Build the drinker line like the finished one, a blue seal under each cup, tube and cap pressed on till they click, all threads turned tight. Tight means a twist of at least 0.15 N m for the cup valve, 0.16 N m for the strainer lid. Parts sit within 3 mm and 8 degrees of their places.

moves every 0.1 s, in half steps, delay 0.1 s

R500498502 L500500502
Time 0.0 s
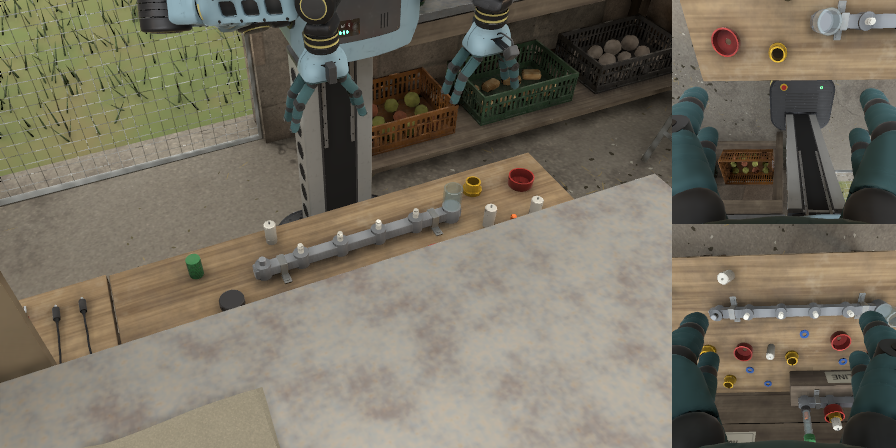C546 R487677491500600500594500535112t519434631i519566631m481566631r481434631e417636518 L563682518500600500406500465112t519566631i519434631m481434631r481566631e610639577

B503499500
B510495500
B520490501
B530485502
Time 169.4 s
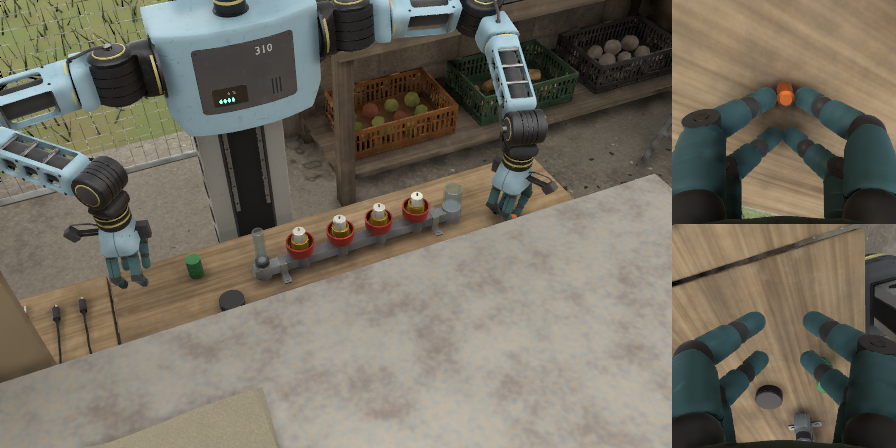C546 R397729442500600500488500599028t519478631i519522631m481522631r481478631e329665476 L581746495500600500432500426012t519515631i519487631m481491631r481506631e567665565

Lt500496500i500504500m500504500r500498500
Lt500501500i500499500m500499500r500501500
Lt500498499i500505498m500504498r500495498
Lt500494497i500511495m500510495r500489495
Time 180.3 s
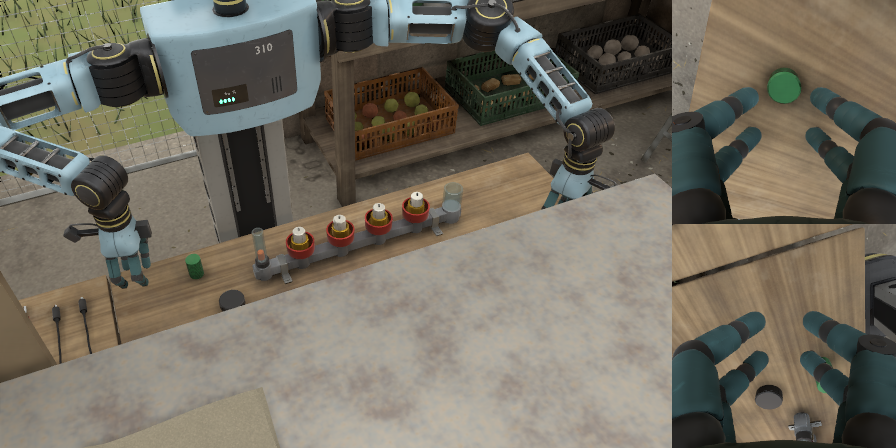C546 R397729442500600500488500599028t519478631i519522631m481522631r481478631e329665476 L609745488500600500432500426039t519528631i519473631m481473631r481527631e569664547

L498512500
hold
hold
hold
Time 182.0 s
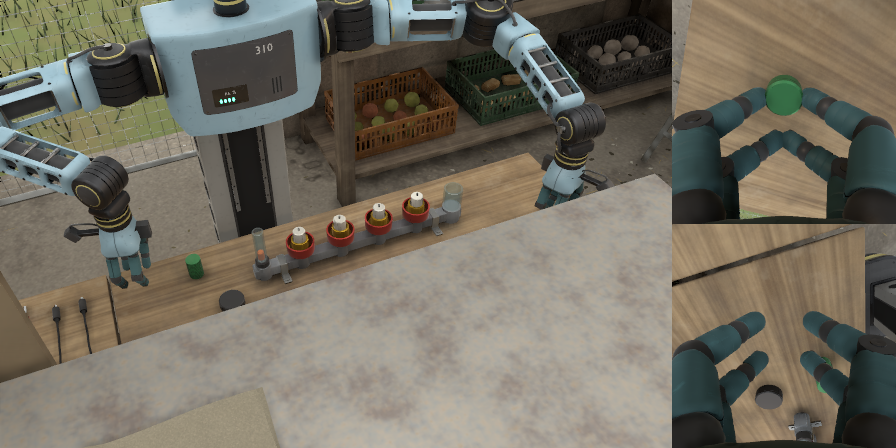C546 R397729442500600500488500599028t519478631i519522631m481522631r481478631e329665476 L599736486501600499432500426022t519519630i519481631m481494626r481504626e568662555

L354446479
L352454479
L350460479e500486490
L348464479e502482478
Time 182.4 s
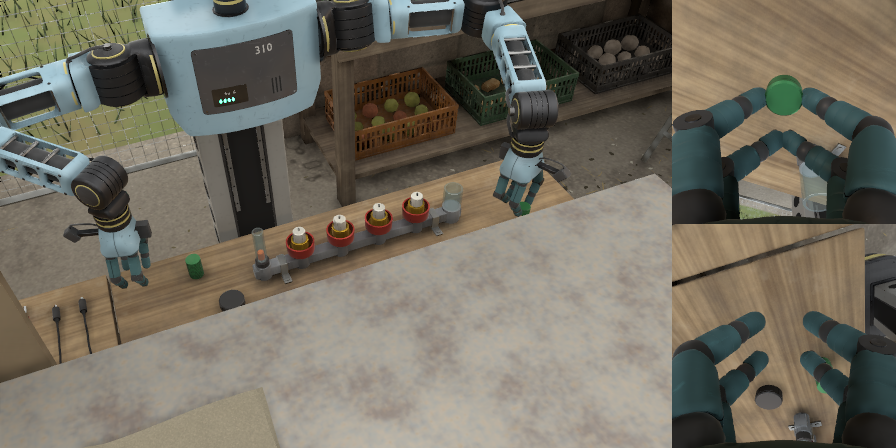C546 R397729442500600500488500599028t519478631i519522631m481522631r481478631e329664475 L574726482501600499432501426022t519519630i519481631m481494626r481504626e568661558

L346466479e501476460
L346470481
L346472479
L346474479
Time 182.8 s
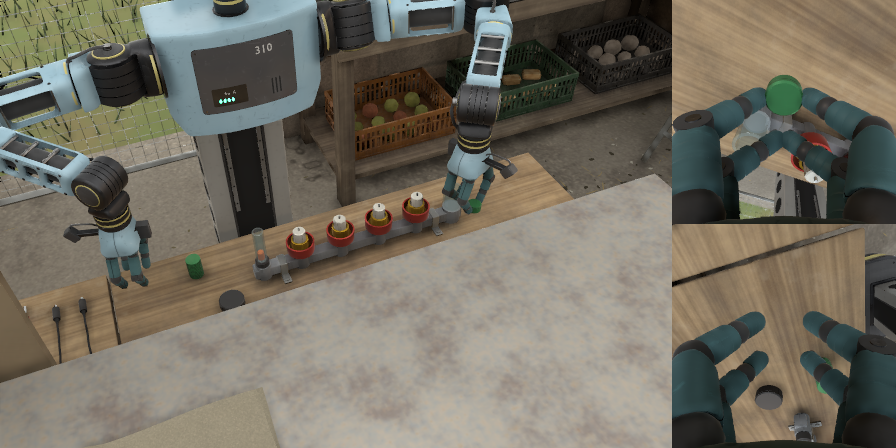C546 R397729442500600500488500599028t519478631i519522631m481522631r481478631e329665476 L548721478501600500432501426022t519519630i519481631m481494626r481504626e568657550

L346474479
L346476479e480462396
L344478481e470456388
L344480479
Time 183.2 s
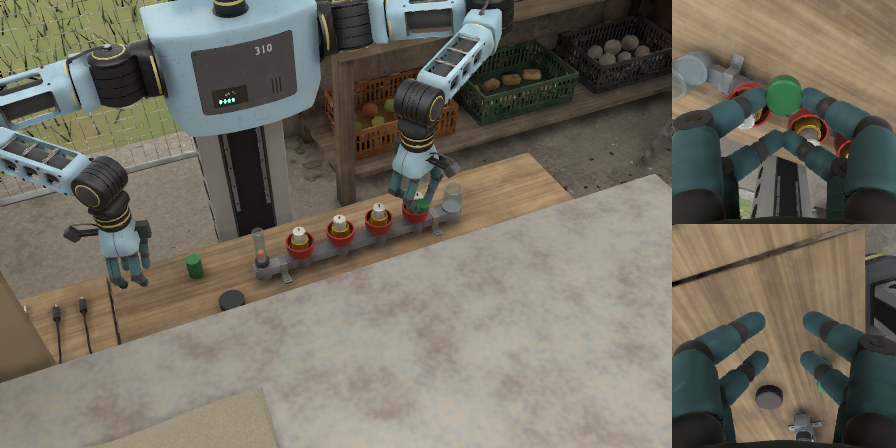C546 R397729442500600500488500599028t519478631i519522631m481522631r481478631e329665475 L522716474501600500432501426022t519519630i519481631m481494626r481504626e565651533

L344482479
L344482479
L344482481
L344484481
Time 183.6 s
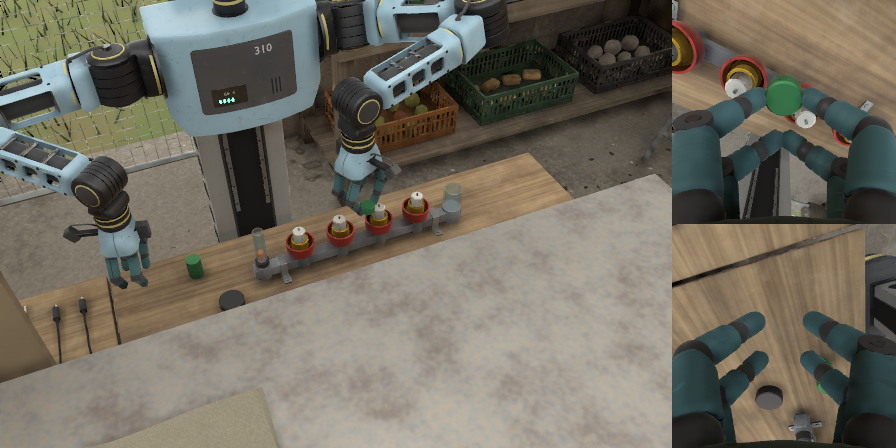C546 R397729442500600500488500599028t519478631i519522631m481522631r481478631e329665475 L496713470502600500432501426022t519519630i519481631m481494626r481504626e554645512

L342486481e394480394
L344490479e386484404
L346492481e377490414
L358496482e383496430
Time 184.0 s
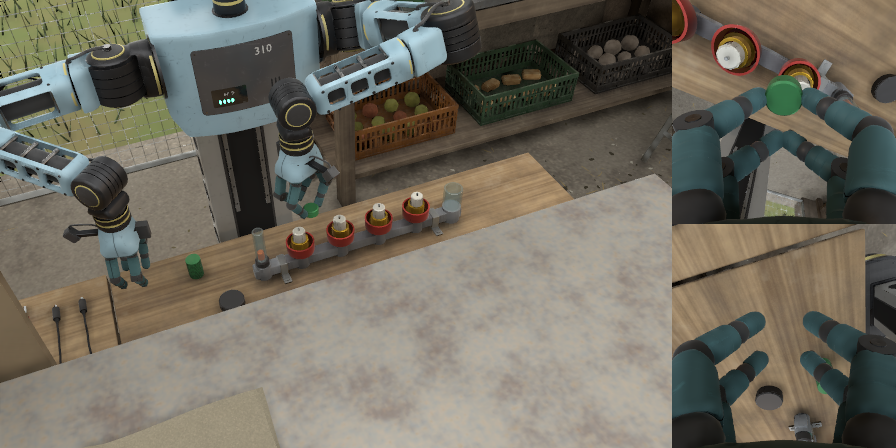C546 R396729442500600500488500599028t519478631i519522631m481522631r481478631e329665476 L469711466501600500432501426022t519519630i519481631m481494626r481504626e535642495

L378500486
L406504490
L438508495
L466508499
